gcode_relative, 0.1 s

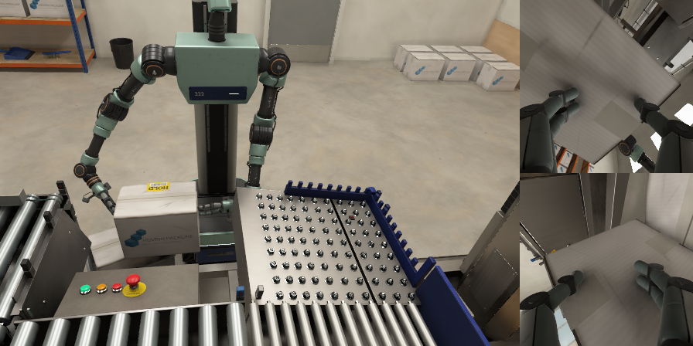R 252 -462 465, 65 57 -49, -55 -9 -83, 74, tips 0 -41 145, 12 47 146, -12 52 146. L 267 -87 463, 7 -99 -8, 57 -3 82, 78, tips 0 48 145, 12 -47 147, -12 -46 147. Camera 1452 -63 1613, -77 15 -62, 14 99 7

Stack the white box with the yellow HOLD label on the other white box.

T1 G91 G1 X-0.5 Y0.2 Z-2.3 A0.0 B0.0 C0.0 S77.2
T2 G91 G1 X-0.2 Y0.2 Z-2.3 A0.0 B0.0 C0.0 S64.1
T2 M100 (middle) 0.0 -0.9 -0.9
